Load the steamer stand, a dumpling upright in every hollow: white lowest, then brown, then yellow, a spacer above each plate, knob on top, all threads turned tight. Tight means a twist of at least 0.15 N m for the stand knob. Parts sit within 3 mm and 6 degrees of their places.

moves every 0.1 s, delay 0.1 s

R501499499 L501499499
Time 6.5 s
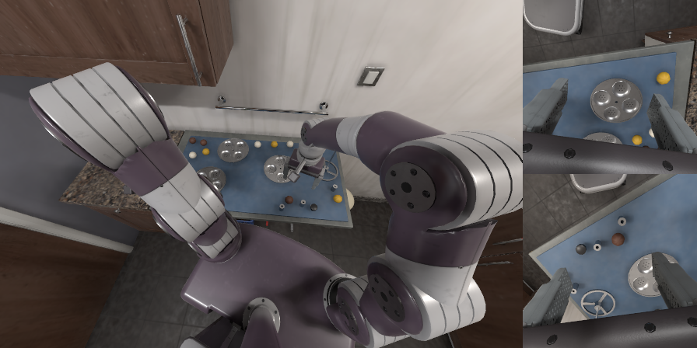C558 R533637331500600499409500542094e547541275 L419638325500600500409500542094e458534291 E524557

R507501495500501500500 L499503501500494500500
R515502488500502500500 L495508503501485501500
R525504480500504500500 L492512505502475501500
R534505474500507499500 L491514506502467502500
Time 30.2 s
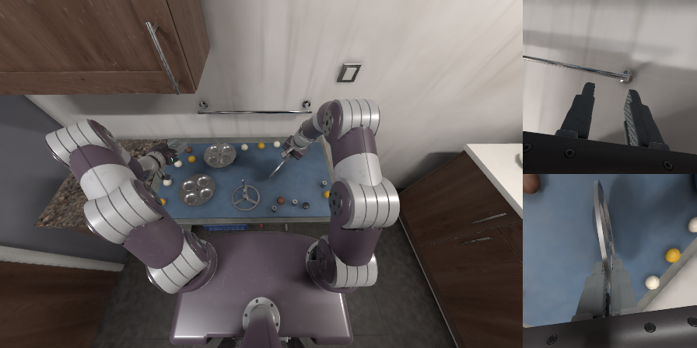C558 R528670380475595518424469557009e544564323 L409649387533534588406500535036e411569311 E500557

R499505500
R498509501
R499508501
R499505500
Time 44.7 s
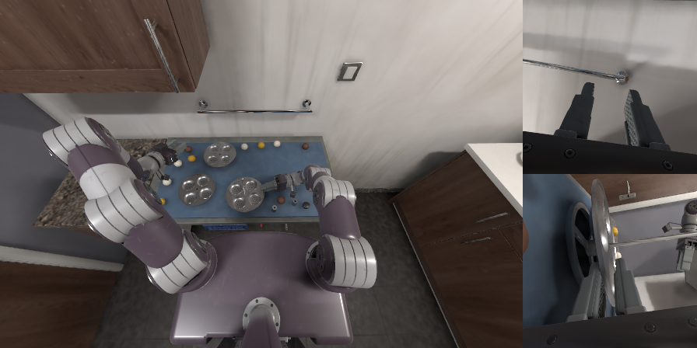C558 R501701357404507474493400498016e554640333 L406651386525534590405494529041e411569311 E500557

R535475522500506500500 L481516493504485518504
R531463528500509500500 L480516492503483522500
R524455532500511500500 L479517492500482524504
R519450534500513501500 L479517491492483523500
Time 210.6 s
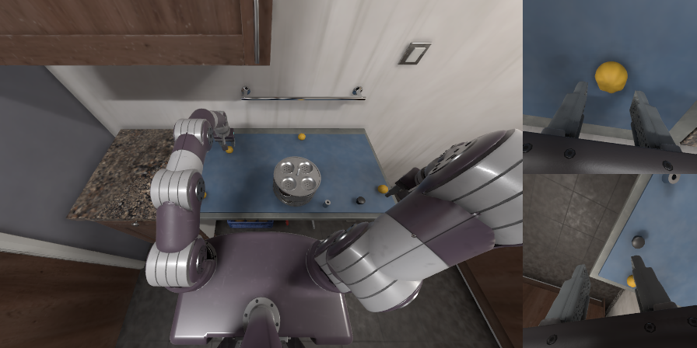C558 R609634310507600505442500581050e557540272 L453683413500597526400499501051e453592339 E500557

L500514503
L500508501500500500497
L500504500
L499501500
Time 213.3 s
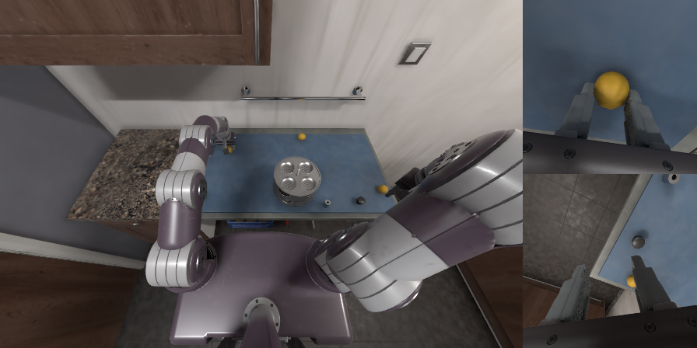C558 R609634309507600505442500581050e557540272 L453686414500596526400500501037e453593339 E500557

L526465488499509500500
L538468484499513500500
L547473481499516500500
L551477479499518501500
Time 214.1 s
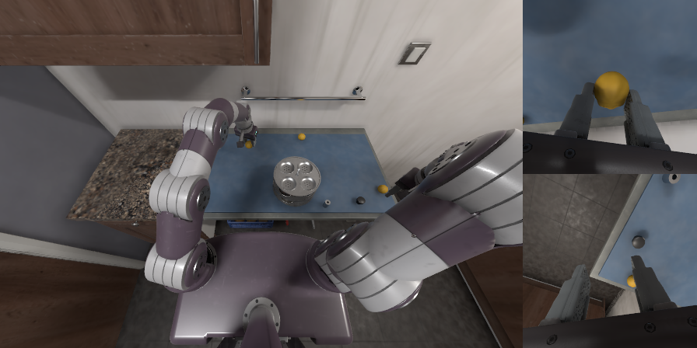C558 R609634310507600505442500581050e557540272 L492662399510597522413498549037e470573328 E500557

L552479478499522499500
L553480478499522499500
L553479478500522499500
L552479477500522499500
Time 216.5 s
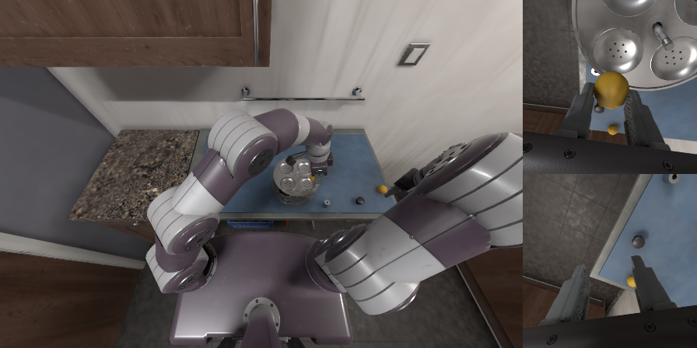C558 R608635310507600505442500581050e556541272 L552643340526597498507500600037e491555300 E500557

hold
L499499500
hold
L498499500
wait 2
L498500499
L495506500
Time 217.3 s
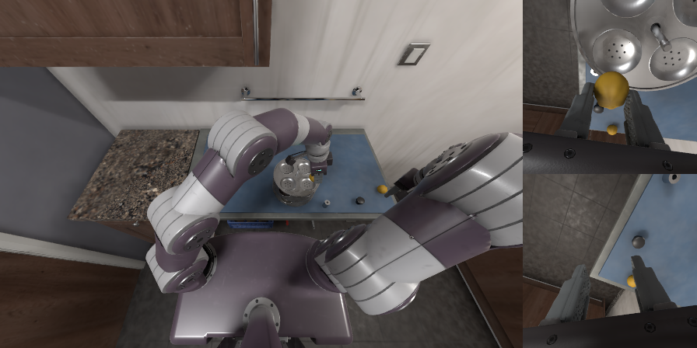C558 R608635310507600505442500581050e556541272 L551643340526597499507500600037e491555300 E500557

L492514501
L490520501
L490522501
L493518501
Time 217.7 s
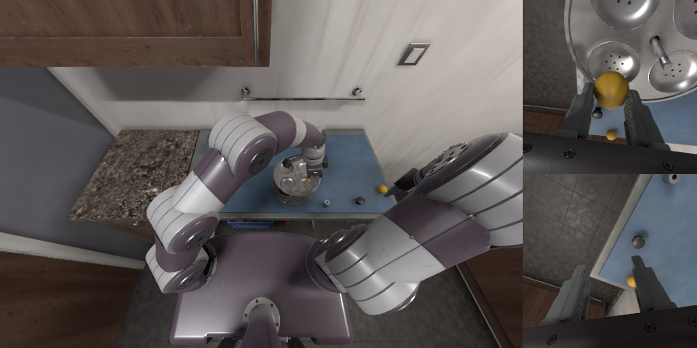C558 R608635310507600505442500581050e556541272 L548650341526597498507500600037e491558302 E500557

L497512500
L499507499
L500502499500500500513
L499499499
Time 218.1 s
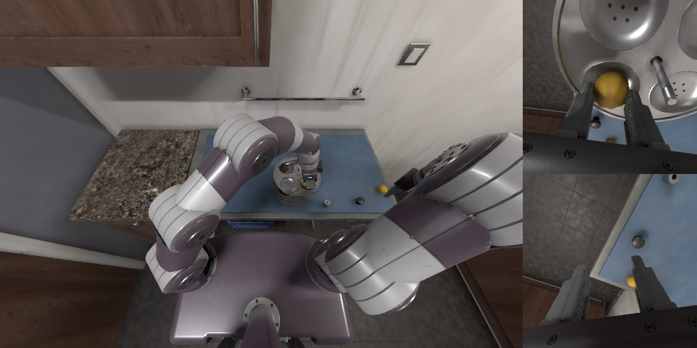C558 R609635310507600505442500581050e556541272 L547656341526597498507500600039e492560303 E500557

hold
hold
hold
hold
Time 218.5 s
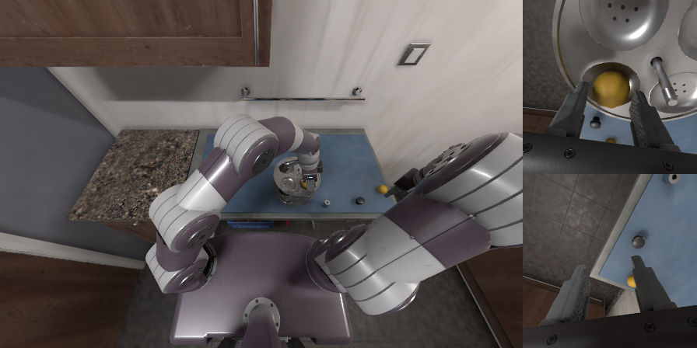C558 R608635310507600505442500581050e556541272 L547656341526597498507500600050e492559303 E500557

hold
L498487499
L496474499
L488465496500498500500
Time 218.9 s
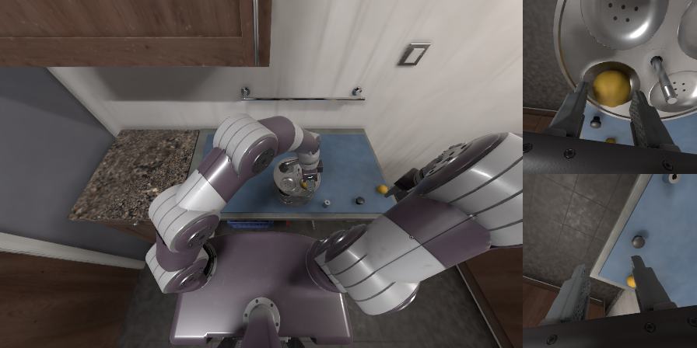C558 R608635310507600505442500581050e556541272 L547652341526597498507500600050e490557301 E500557

L478462492500495501503
L464470485500492501500
L451484478499490501500
L443496478499488502500
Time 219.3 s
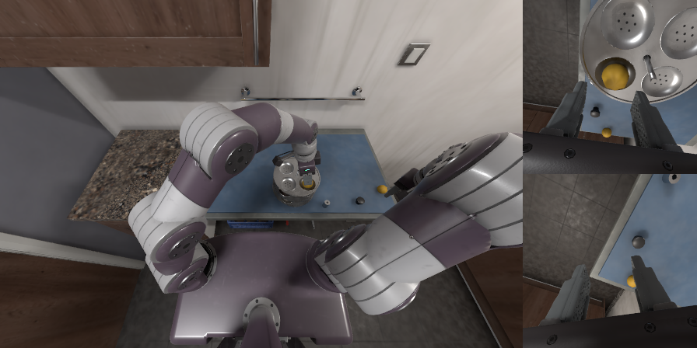C558 R608635310507600505442500581050e556541272 L535638336526597501497500600053e477545292 E500557

L440505483499486502500
L440512492499485502500
L440517499499485502504
L441520504500484502500
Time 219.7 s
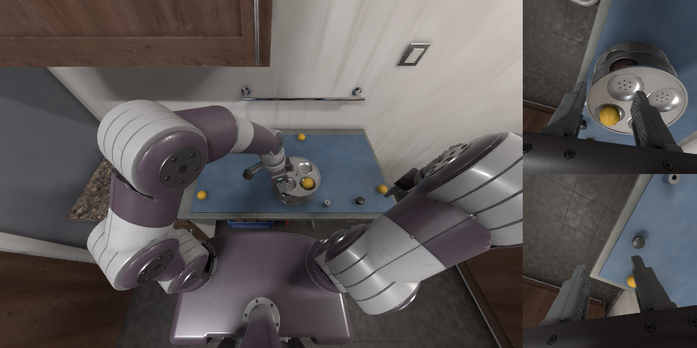C558 R609635310507600505442500581050e557541273 L510641331524597505476501597053e465541285 E500557

L441522507500483502503
L441523508500483502500
L441522508500482502500e487503510
L441522507501482502500e486504513
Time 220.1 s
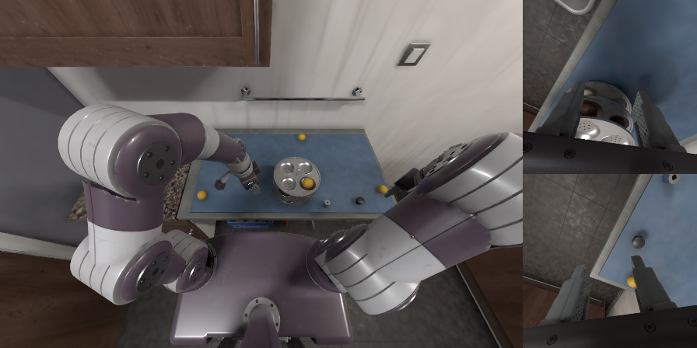C558 R609635310507600505442500581050e557541272 L485651334521597510453501588057e458542286 E500557

L441523507501483501500e484507514
L441524507501484501500
L441523507501484501500
L442522507501485501500
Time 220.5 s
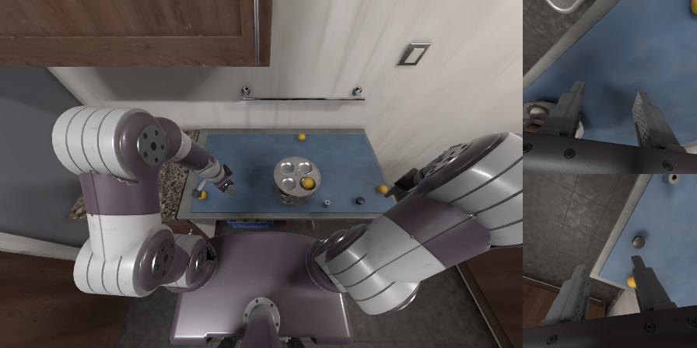C558 R609635310507600505442500581050e557541272 L457662338518597517430501572057e449546292 E500557

L443522507501487501500
L446521506501489501500
L452519505500491501500
L461516504500493501500
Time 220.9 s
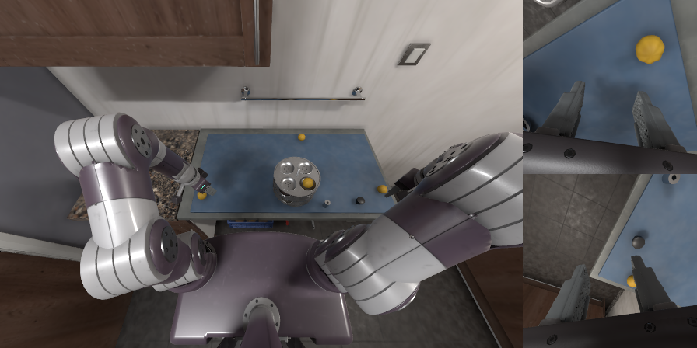C558 R609635310507600505442500581050e557541272 L437669340516597520420501560057e438554297 E500557

L471512503501495501500
L485506501
L495501499500499501500
hold
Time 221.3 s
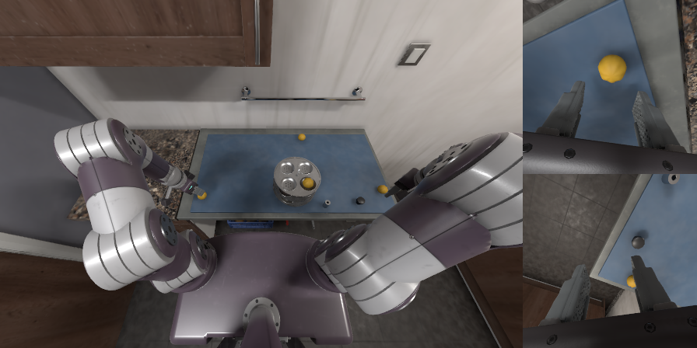C558 R609635310507600505442500581050e557541272 L427674342515596522417500556057e434557299 E500557

hold
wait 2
L500500500
hold
hold
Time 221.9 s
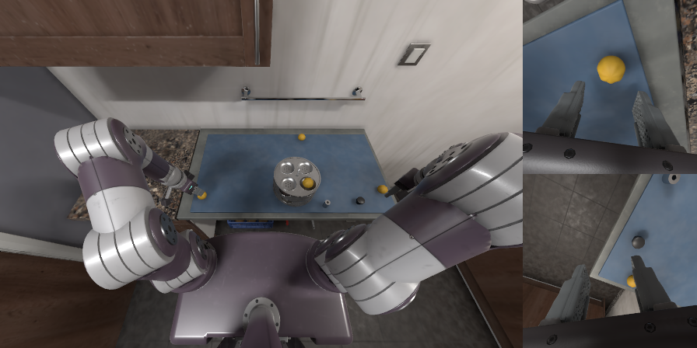C558 R609635310507600505442500581050e557541272 L427674342514597522417500556057e434557299 E500557

L501506501500500500497
L502514502500500500496
L502520503
L502523504500500500497
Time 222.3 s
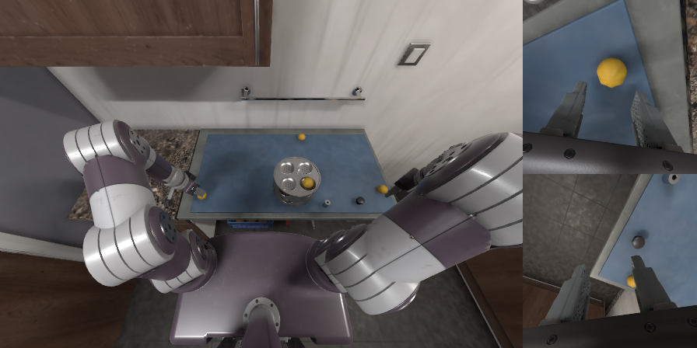C558 R609635310507600505442500581050e557541272 L427681343514597521417500556050e433562302 E500557

L503522504
L503520504501500500497
L502514502
L501509501
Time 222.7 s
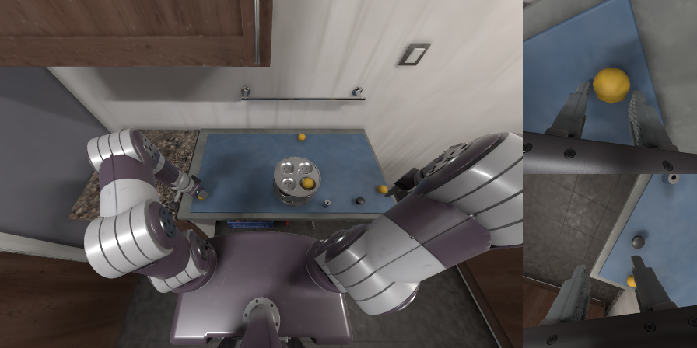C558 R609635310507600505442500581050e557541272 L429688344515597521417500556047e433570305 E500557

hold
L500501500
hold
L500500499
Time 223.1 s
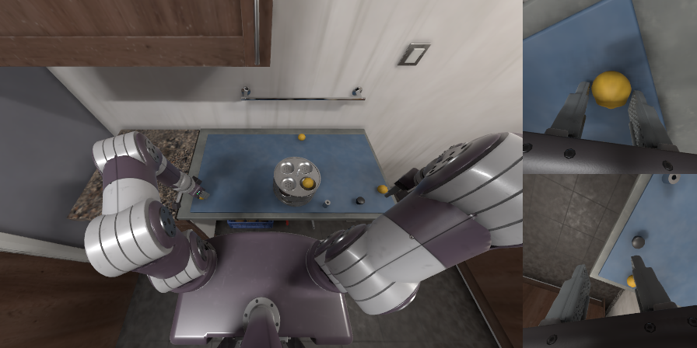C558 R609635310507600505442500581050e557541272 L429690345515597522417500556047e433571306 E500557

L500500499500500500497
hold
L500499500500500500497
hold
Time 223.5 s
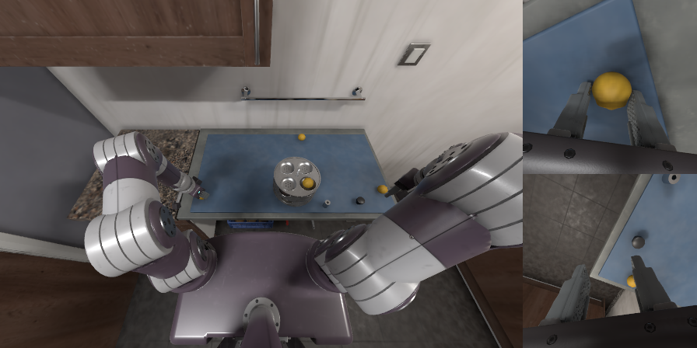C558 R609635310507600505442500581050e557541272 L429690345514597522417500556041e433571306 E500557

L500499499500500500497
hold
hold
hold
hold
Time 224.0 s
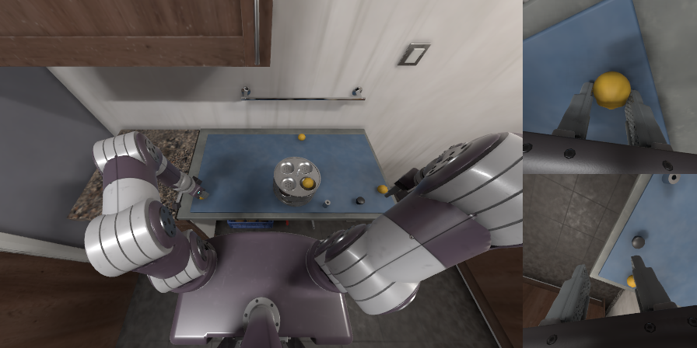C558 R609635310507600505442500581050e557541272 L429690345514597522417500556039e433571306 E500557

L500499500500500500497
L500499500500500500496
L500500499500500500509
L499500499500500500497
hold
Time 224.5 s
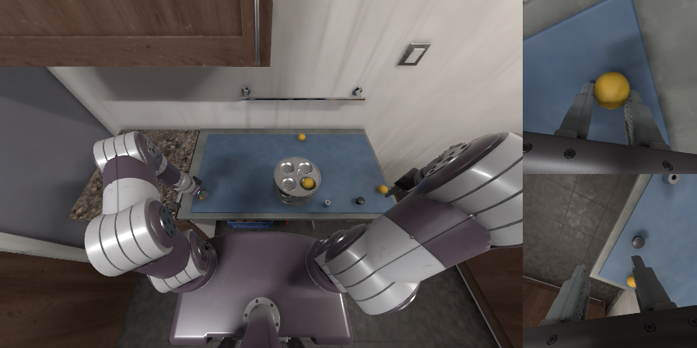C558 R609635310507600505442500581050e557541272 L429690345514597521417500556037e433571306 E500557

L500499499500500500509
L500499499500500500509
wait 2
L501487500
L504474501500499500500
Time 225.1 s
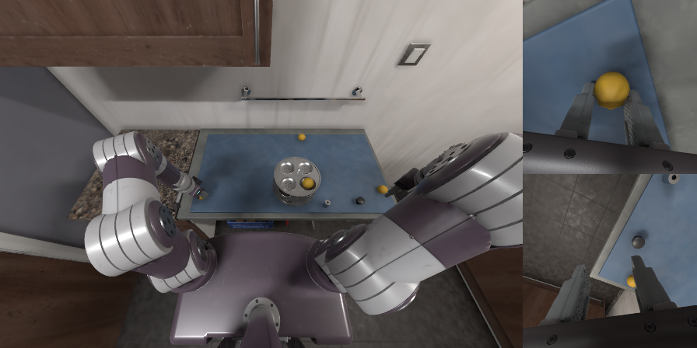C558 R609635310507600505442500581050e557541272 L429689345515597521417500556037e433569305 E500557

L515465503500497500500
L527461505500496500500
L540462508500494500500
L549466510499493499500
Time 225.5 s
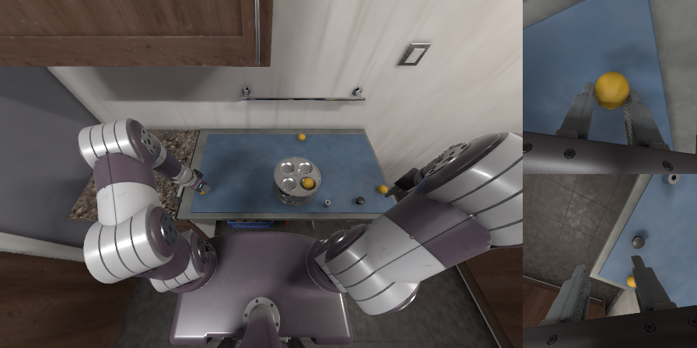C558 R609635310507600505442500581050e557541272 L437674347512597522414499551036e442555302 E500557

L552469511499492499500
L553470512500491499500
L554471512500491499500
L556472512500490498500
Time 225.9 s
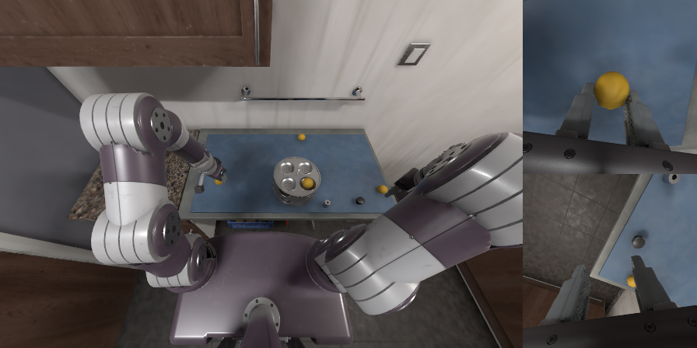C558 R609635310507600505442500581050e557541272 L460660352509597523408499539036e455544302 E500557

L557475512500490498500
L558478512500490499500
L559481512500490499500
L560485512500491499500
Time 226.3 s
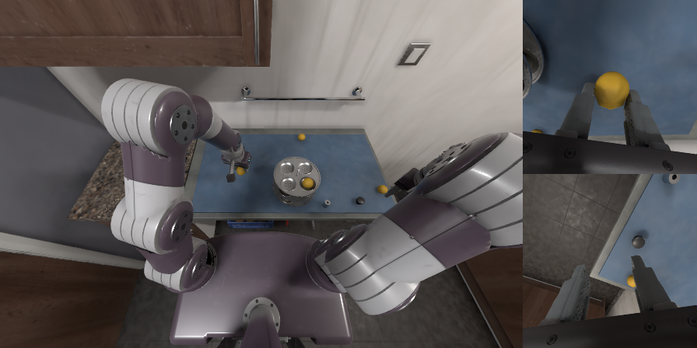C558 R609635310507600505442500581050e557541272 L484650357505597524403499525036e467543300 E500557

L560487513501492499500
L559488513501492499500
L555490511500493499500
L550491510500495498500
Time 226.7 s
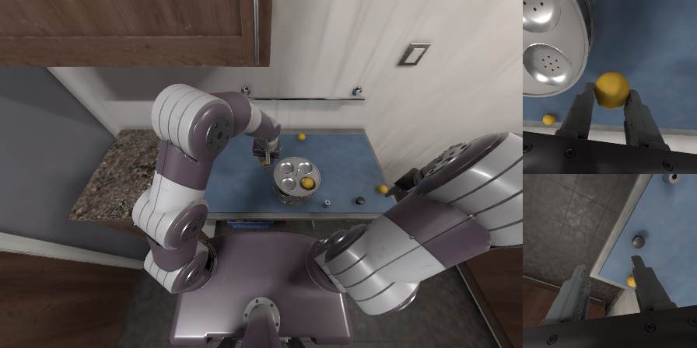C558 R609635310507600505442500581050e557541272 L510645363502597525401499512036e479548303 E500557

L540492508501496498500
L529494505
L515497502
L504498500
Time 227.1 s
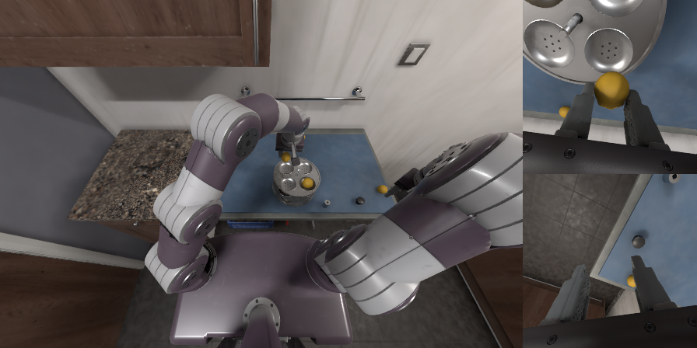C558 R608635310507600505442500581050e556541272 L525642366501597526400500507036e486553305 E500557

hold
hold
hold
hold
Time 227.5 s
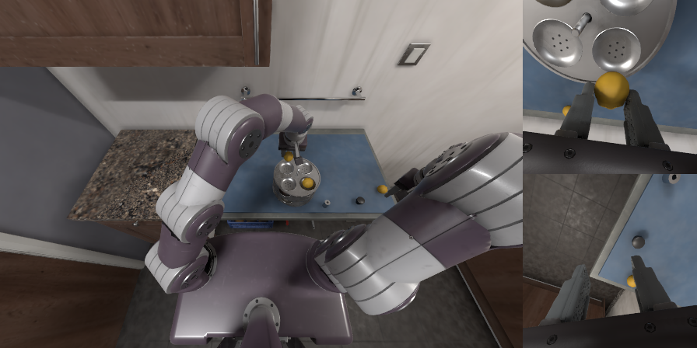C558 R609635310507600505442500581050e556541272 L526642367502597526400500507036e486553305 E500557

L499505496
L498510494
L497515492
L497519491
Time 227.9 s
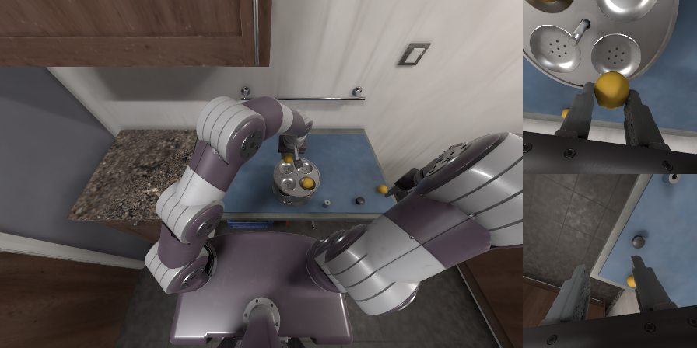C558 R609635310507600505442500581050e556541272 L526647365502597526400500507036e487553305 E500557

L498519493
L498517495500499500500
L498512497
L499508499500500500500
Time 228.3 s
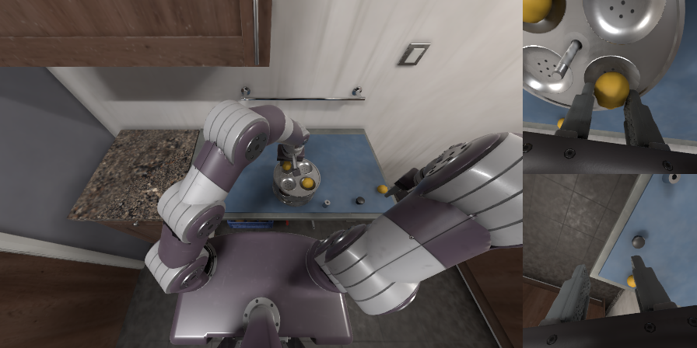C558 R609635310507600505442500581050e556541272 L525654363502597526400500506036e488556306 E500557

L499504499
L499501499500500500513
hold
hold
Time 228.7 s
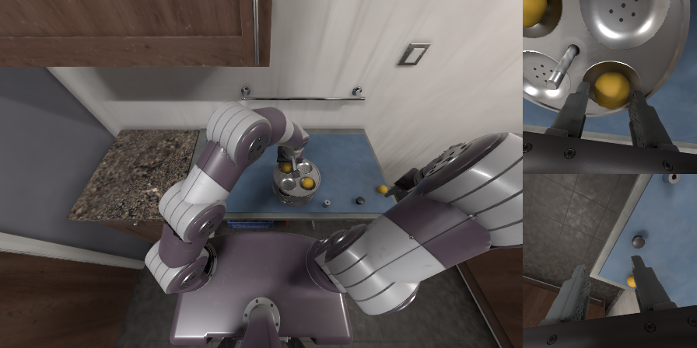C558 R609635310507600505442500581050e556541272 L525656363501597526400500507049e489557307 E500557

hold
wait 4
L498498499
hold
hold
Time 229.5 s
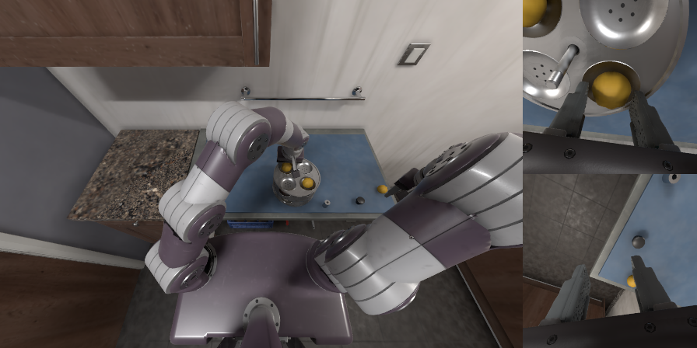C558 R609635310507600505442500581050e556541272 L525655363501597526400500507049e489556307 E500557

hold
R504505506 L499488498
R511512513501499499503e519501515 L498475496e497494496
R517519519502499498500e527502521 L493466493500499500500e488481486
R521524524502498498503e529510525 L484463489499497499500
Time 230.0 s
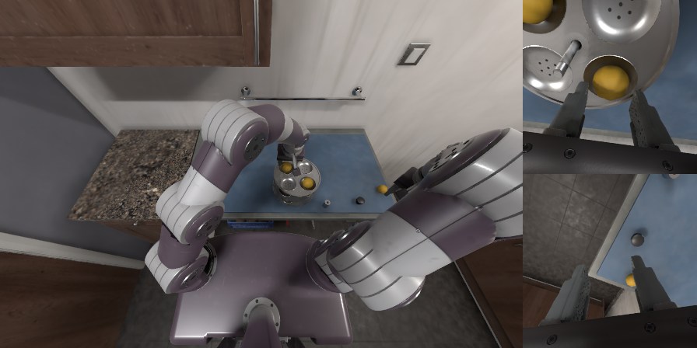C558 R612639314507600506441500581053e564542278 L525649362501597526400500506049e486552303 E500557

R525528529503498497500e530517527 L466471487498495499500
R527530533504497495500e530522528 L450483486498493499500
R528531534504497495500e529525528 L442492487498492499500
R529532534504497495500e530529528 L440496488497491500500
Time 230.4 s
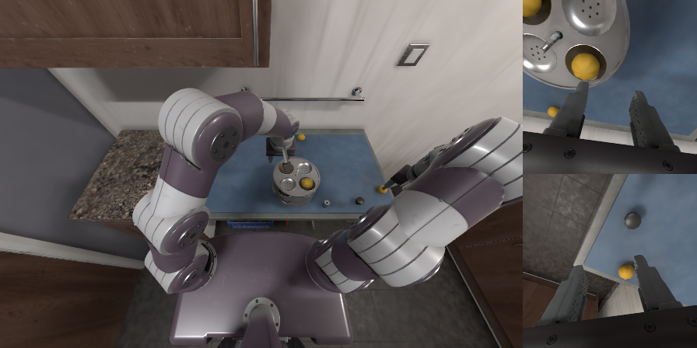C558 R623652327511599509438499579056e577551290 L508638356502597524400502498049e472542295 E500557

R530532535504497495500 L440497488497490500500
R530531534504497495503 L440497487497489500500
R526528530504498495500 L440498487497489500500
R523524526503498496500 L440498487497488500500
